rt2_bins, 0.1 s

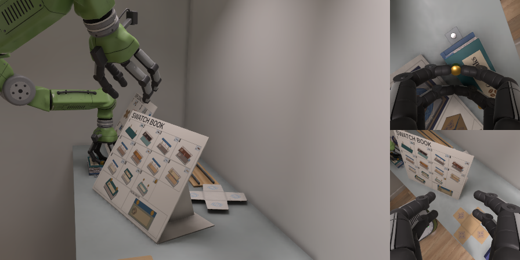R 553 -199 400, 33 52 -79, 84 -54 0, 63, tips 18 -40 147, 18 40 147, -18 40 147, -18 -40 147. L 410 410 30, 0 0 -100, -93 37 0, 10, tips 19 14 130, 18 -12 130, -18 -6 130, -18 6 130. Base. Camera 604 -985 496, 10 97 -22, 99 -9 6

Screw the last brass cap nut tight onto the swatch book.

0 128 128 128 128 128 128 125 128 128 128 128 128 128 128 128 128 128 128 128 127 129 128 127 128 128 231 128 128 128 128 128 128 128 128 128 128 128 128 128 128 128
